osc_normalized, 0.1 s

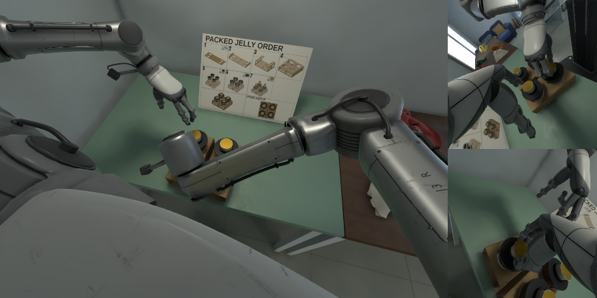R 329 304 119, 0 0 -100, 71 71 0, 37, tips 14 22 134, 26 75 136, 7 76 135, -11 45 62. L 437 396 181, 0 0 -100, 0 100 0, 104, tips 9 10 133, 25 -108 136, 7 -113 135, -11 -44 71. Base. Head 28 57. Camera 116 37 668, 48 26 -84, 47 -88 0

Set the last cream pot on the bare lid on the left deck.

[0.000, 0.000, 0.000, 0.000, 0.000, 0.000, 0.25, 0.000, 0.000, 0.000, 0.000, 0.000, 0.000, -0.001, 0.008, 0.000, 0.000, 0.000, 0.000, 0.000, 0.000, 0.000, 0.000, 0.000, 0.000, -1.00, 0.000, 0.000, 0.000, 0.000, 0.000, 0.000, 0.000, 0.000, 0.000, 0.000, 0.000, 0.000, 0.000, 0.000, 0.000, 0.000, 0.000]
